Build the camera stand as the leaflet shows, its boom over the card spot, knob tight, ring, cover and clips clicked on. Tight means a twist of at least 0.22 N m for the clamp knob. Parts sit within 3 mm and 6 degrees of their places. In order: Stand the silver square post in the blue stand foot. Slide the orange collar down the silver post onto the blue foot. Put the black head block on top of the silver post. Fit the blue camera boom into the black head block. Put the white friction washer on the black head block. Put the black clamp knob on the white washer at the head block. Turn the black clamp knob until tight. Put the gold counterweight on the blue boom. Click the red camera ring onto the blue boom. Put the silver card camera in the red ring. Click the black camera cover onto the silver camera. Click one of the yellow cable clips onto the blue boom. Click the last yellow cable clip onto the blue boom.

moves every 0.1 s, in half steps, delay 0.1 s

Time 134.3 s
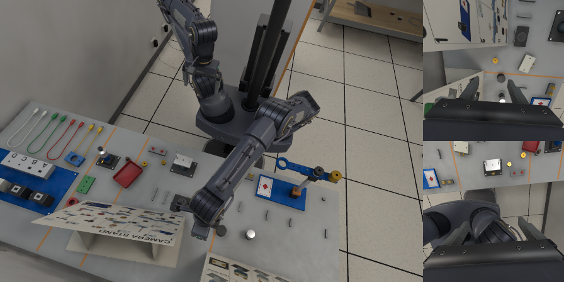C558 R504665411500600500404500530110e473620482 L510704292500600500530500596064e558633353

hold
hold
hold
hold
L503498501 B500496500
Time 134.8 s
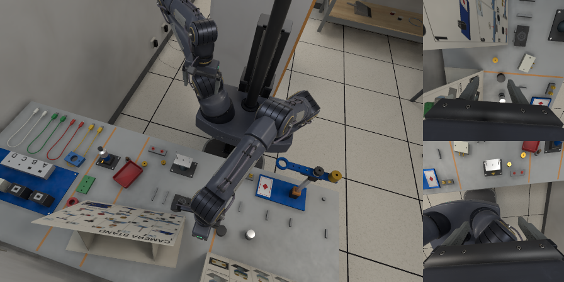C558 R504665411500600500404500529110e473620482 L511703292500600500529500596064e558632353

B501489500
B501480500
B502472500
B502465500
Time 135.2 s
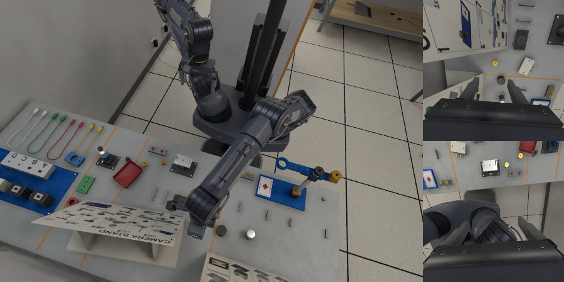C558 R498665413500600500404500529110e465620483 L504703293500600500529500596064e551632355

B502458501
B503451501
B503444500
B503440500
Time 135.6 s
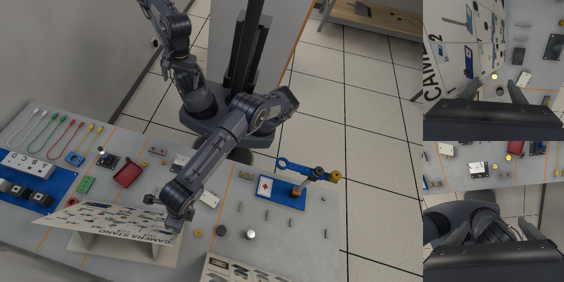C558 R481665417500600500404500529110e452620486 L488703297500600500529500596064e537632358

B504435501
B504432501
B504429500
B504428500
